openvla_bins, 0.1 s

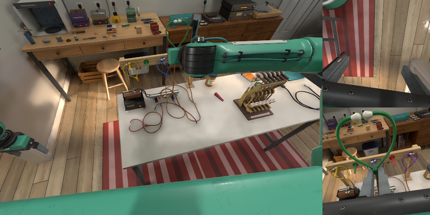R 61 -215 523, -16 -45 88, 98 -16 9, 10. L -593 205 620, 0 62 79, -99 8 -6, 110. Base. Head -6 52. Camera 691, 0 -61 -79

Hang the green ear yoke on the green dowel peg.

119 132 145 136 126 129 1 128 128 128 128 128 128 255 128 128 128 128 128
